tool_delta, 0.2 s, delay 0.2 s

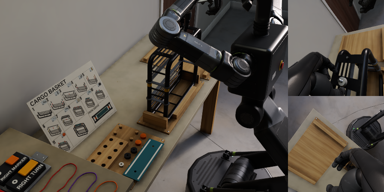R 349 789 1875, -70 61 37, 54 79 -29, 41, tips 15 19 124, 24 75 125, 6 75 125, -10 40 66, -21 39 60. L 199 777 1599, -1 100 -1, 20 -1 -98, 22, tips 15 -21 125, 15 -73 125, 6 -43 73, -10 -41 64, -22 -40 57. Base. Camera 1180, 0 60 80, 100 0 0

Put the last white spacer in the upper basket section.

R500500500500500500501t500499500i500500501m500501500r500500500l500500500 L453558470500500498501t500500500i500500500m500500501r500501502l501500501
